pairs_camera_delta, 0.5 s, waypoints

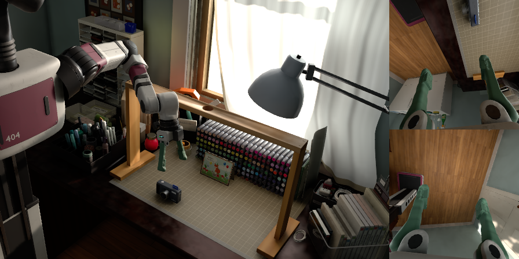R -503 69 524, -3 97 23, -60 17 -78, 100. L -75 111 1395, 6 95 29, 59 -27 76, 100. Camera 1053, 7 -86 -51

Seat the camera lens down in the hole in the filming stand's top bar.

R: position x=+0 y=+0 z=+0 | L: position x=-17 y=+46 z=+94 rotation rx=+13.2 ry=-1.9 rz=+4.3
